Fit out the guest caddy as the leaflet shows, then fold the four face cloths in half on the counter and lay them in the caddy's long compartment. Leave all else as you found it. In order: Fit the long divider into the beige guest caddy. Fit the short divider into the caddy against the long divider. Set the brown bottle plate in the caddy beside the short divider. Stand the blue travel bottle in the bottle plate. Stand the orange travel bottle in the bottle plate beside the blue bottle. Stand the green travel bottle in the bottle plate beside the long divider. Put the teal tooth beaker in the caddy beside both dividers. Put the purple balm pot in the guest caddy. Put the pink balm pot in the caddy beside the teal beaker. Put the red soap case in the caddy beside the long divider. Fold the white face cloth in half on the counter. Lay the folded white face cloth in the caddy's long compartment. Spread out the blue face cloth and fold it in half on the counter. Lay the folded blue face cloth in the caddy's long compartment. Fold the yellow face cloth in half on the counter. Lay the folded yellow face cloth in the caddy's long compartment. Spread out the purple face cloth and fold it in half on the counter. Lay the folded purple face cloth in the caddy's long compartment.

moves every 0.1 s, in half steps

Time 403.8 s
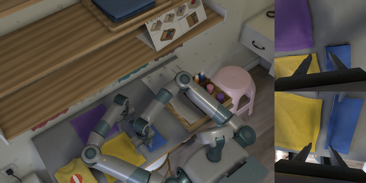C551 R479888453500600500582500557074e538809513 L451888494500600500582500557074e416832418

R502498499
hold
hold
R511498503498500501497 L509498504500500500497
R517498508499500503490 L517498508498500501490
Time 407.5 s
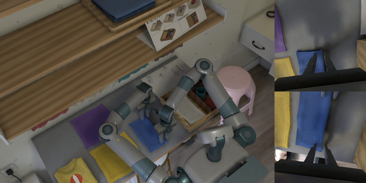C551 R508894472493600495582509557032e568811537 L479894514493600495582509557032e435830449

R501504497 L502504499
R501506497 L502504499
L502504499
R502504499 L501506497
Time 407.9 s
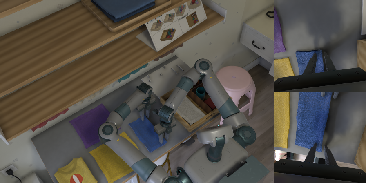C551 R508895472493600495582509557032e568812537 L479895514493600495582509557032e435831449

R502504499 L501506497
R501504497 L501504497
R502504499500500500492 L502502499500500500493
L504502500
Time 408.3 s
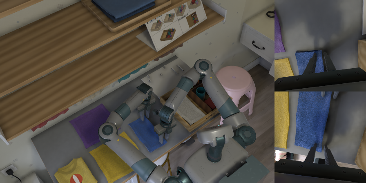C551 R508895472493600495582509557024e568812537 L479895514493600495582509557032e434831449

R504502500500500500492 L504502500500500500485
R506500501 L506502501
R507502503500500500492 L507502503500500500491
R507502503
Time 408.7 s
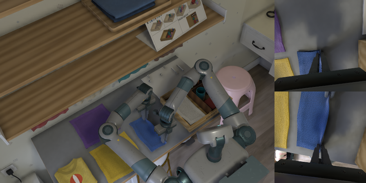C551 R508896472492600495582509557008e568813538 L479895514492600495582509557008e435831449

R507504503 L507502503
R507502503 L507502503
R507502503
hold
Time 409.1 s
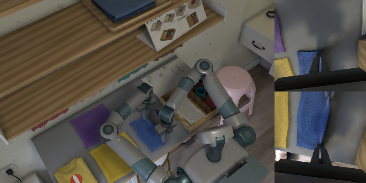C551 R508896472492600494582510557008e569813538 L480896515492600494582510557008e436831450

L506502501
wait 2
R506496501 L506496501
R507488503 L507490503
R509478504 L509478504502500496500
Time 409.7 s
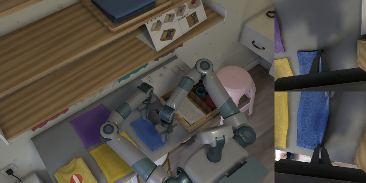C551 R509895473492600494582509557008e569813538 L480895515492600494582510557008e436831450

R510466505502500499495 L510466505
R513456506 L513456506
R517452508 L516450507502500499495
R521452511502500499500 L521450511
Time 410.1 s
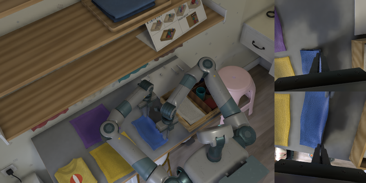C551 R510890474493600495582509557005e573809538 L482890516494600495582508557007e437828451

R526452515 L526452515
R529454517 L528454515
R532456518e546480507 L528456515
R532456518e546480507 L531454516
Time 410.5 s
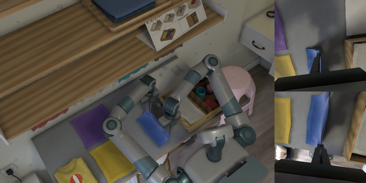C551 R514882476493600496582508557005e579805539 L486882519494600496582507557005e441823453

R532458518e546482507 L531454516
R532460518 L532458518
R533464520 L533462520e540462520
R537470522 L537470522e545458519
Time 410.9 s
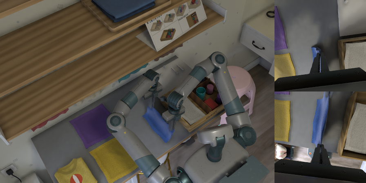C551 R520875480493600495582508557005e588802540 L491875522494600496582507557005e447819457

R540476523 L539478525e546464521
R543482525 L542484526
R545488527 L543488528
R546492528 L546492528
